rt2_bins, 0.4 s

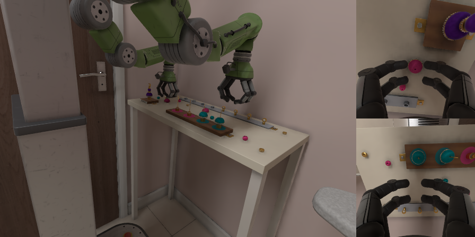R 444 -159 104, 0 0 -100, 1 100 0, 21, tips 19 -19 130, 18 18 131, -18 18 131, -18 -18 131. L 475 287 25, -1 0 -100, -10 99 0, 28, tips 18 22 130, 18 -22 130, -18 -22 131, -18 22 130. Base. Camera -159 -523 257, 63 70 -32, 76 -65 7

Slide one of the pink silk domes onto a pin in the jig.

0 128 128 128 128 128 128 213 128 128 128 128 128 128 128 128 128 128 128 128 129 128 126 128 128 128 197 128 128 128 128 128 128 128 128 128 128 128 128 128 128 128
